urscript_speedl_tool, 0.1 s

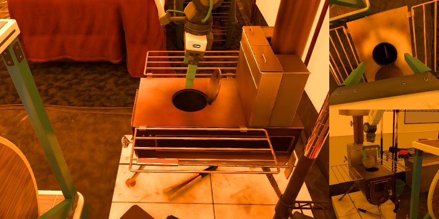R 58 441 683, -14 99 1, 3 0 100, 109. Camera 1087, -1 65 76, 100 2 0

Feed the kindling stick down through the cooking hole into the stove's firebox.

halt
